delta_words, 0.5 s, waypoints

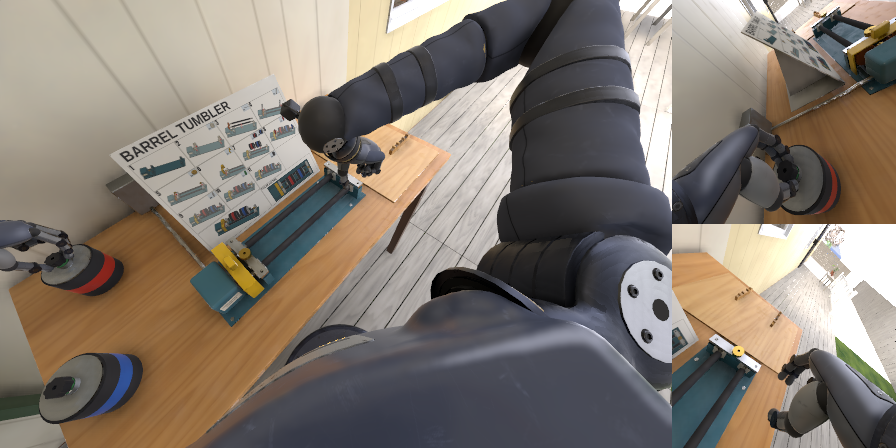R 43 391 369, 0 100 0, 67 0 74, 42, tips 15 18 124, 23 75 125, 6 75 125, -10 40 66, -22 39 60. L -604 451 191, 0 100 0, -45 0 -89, 21, tips 16 -25 124, 24 -61 125, 7 -60 124, -10 -40 57, -21 -41 52. Base. Camera 1407, 0 85 52, 100 0 0

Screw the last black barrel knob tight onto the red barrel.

R right 1 close 1t500500500i500501501m500500500r500500499l500500499 L down 2 away 1 cw 11 close 15t503471490i497513496m499513494r500499499l500500500 B500500500
